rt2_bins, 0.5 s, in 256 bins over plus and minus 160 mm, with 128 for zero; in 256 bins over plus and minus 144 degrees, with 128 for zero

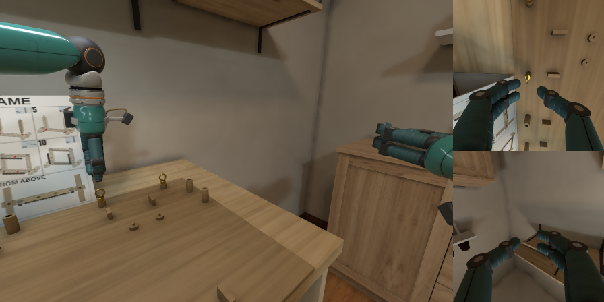R 527 -289 202, 100 -3 8, 3 100 0, 25, tips 0 -22 146, 12 21 147, -12 21 146. L 621 292 102, 4 8 -100, -80 -60 -8, 26, tips 0 22 145, 12 -21 147, -12 -21 147. Base. Head 0 15. Camera 201 0 264, 96 0 -27, 0 -100 0

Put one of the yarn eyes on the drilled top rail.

0 128 128 128 128 128 128 204 128 128 128 128 128 128 128 128 128 129 130 108 124 130 131 203 128 128 128 128 128 128 128 128 128 128 128 128 128 128
